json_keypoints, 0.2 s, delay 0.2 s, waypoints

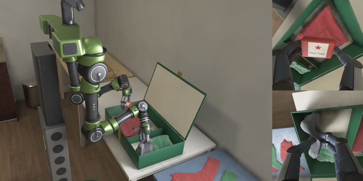R 400 -244 161, 0 -1 -100, 1 100 -1, 2, tips 0 -10 144, 12 10 146, -12 9 146. L 445 124 233, 0 0 -100, 73 68 0, 83, tips 0 51 146, 12 -49 147, -12 -49 146. Base. Camera -251 -1275 1185, 43 77 -47, 89 -46 5
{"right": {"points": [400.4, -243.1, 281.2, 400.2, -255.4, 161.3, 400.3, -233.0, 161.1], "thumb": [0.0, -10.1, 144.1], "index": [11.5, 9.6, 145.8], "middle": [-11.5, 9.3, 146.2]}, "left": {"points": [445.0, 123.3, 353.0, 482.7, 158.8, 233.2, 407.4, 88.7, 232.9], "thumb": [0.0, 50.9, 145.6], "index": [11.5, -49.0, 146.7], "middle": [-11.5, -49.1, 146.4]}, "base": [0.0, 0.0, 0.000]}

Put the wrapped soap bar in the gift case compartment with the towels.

{"right": {"points": [400.7, -215.8, 259.1, 401.6, -226.5, 139.2, 401.7, -206.5, 139.1], "thumb": [0.0, 16.6, 127.5], "index": [11.5, -11.8, 135.1], "middle": [-11.5, -13.3, 134.6]}, "left": {"points": [444.9, 123.3, 353.6, 477.1, 152.8, 233.5, 412.5, 93.1, 233.7], "thumb": [0.0, 36.4, 145.5], "index": [11.5, -37.3, 146.6], "middle": [-11.5, -36.4, 146.4]}, "base": [-0.1, -0.4, 0.000]}
